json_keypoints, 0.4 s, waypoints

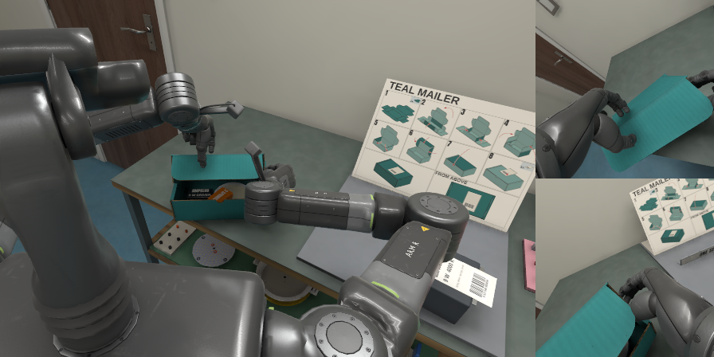R 556 -109 916, 70 47 -54, 55 -83 -1, 1, tips 16 37 124, 24 54 125, 6 52 125, -10 43 56, -22 42 51. L 530 35 982, -1 1 -100, -100 -6 1, 42, tips 14 -17 124, 24 -74 125, 6 -74 125, -10 -40 66, -21 -39 59. Base. Camera -83 -154 1441, 76 5 -65, 8 -100 3
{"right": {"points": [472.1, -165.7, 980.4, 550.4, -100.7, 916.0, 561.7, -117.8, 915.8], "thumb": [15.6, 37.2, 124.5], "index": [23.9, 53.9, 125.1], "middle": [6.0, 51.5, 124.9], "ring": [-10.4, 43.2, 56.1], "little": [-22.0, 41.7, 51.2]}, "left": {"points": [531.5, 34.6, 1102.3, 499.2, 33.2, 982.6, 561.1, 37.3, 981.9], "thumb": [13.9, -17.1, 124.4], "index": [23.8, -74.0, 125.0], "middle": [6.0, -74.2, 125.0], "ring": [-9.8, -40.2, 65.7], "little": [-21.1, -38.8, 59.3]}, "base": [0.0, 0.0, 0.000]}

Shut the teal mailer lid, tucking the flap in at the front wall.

{"right": {"points": [471.6, -163.7, 982.7, 549.6, -99.9, 916.7, 560.9, -117.0, 916.7], "thumb": [13.8, 53.5, 118.5], "index": [21.1, 44.5, 120.8], "middle": [5.5, 45.9, 122.0], "ring": [-10.7, 42.7, 55.6], "little": [-21.3, 40.8, 50.9]}, "left": {"points": [541.1, 35.6, 1102.3, 502.7, 31.3, 985.6, 555.2, 37.3, 980.2], "thumb": [19.9, -26.1, 123.4], "index": [23.7, -74.0, 124.9], "middle": [6.8, -73.7, 124.9], "ring": [-9.9, -40.2, 65.0], "little": [-20.8, -38.8, 59.2]}, "base": [0.1, -0.3, 0.000]}
